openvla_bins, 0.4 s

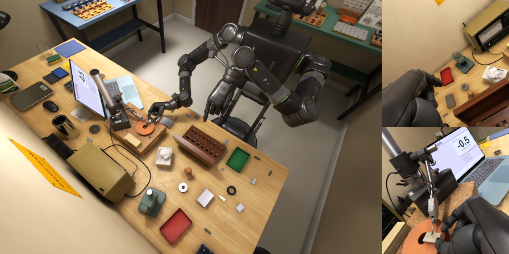R -224 -47 1008, -54 84 -1, -81 -51 28, 5, tips 15 33 124, 15 61 126, 7 43 74, -10 40 66, -21 39 59. L 89 -67 714, -4 54 84, 59 -67 45, 72, tips 15 12 123, 15 -105 124, 6 -44 74, -10 -40 66, -21 -39 60. Base. Camera 1712, 4 -54 -84

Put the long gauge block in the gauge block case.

126 131 127 128 128 128 13 128 128 128 128 128 128 128 128 128 128 128 128 128 128 128 128 128 128 128 128 128 189 128 128 128 128 128 128 128 128 128 128 128 128 128 128 128 128 128 128
